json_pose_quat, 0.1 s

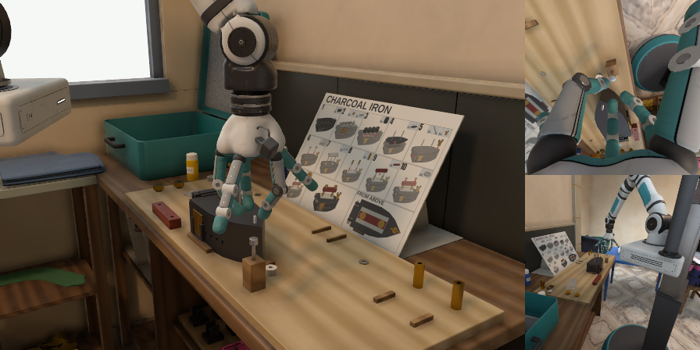R 529 -181 159, 0 0 -100, -71 70 0, 26, tips 0 -21 147, 113 -37 129, 12 17 146, -12 18 147, -113 -37 129. Base. Camera 473 -900 428, 10 95 -29, 99 -10 -1
{"arm": {"position": [0.529, -0.181, 0.159], "rotation": [0.001, -0.384, 0.923, 0.002], "gripper": 0.026, "thumb": [0.000, -0.021, 0.147], "index": [0.113, -0.037, 0.129], "middle": [0.012, 0.017, 0.146], "ring": [-0.012, 0.018, 0.147], "little": [-0.113, -0.037, 0.129]}, "base": [0.000, 0.000, 0.000]}

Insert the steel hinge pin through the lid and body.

{"arm": {"position": [0.529, -0.181, 0.142], "middle": [0.013, 0.017, 0.147], "little": [-0.114, -0.038, 0.128]}}
